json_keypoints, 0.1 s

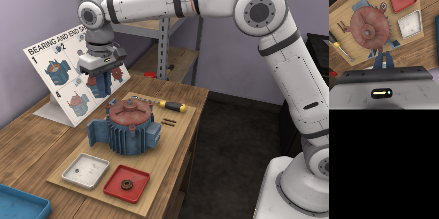R 663 116 201, -1 0 -100, 21 98 0, 9. Camera 227 622 602, 35 -74 -57, -89 -46 5
{"arm": {"points": [664.5, 115.7, 320.7, 660.0, 101.5, 200.7, 666.2, 129.9, 200.6]}}

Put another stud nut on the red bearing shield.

{"arm": {"points": [668.0, 100.5, 303.4, 666.6, 90.2, 183.4, 667.0, 110.3, 183.4]}}
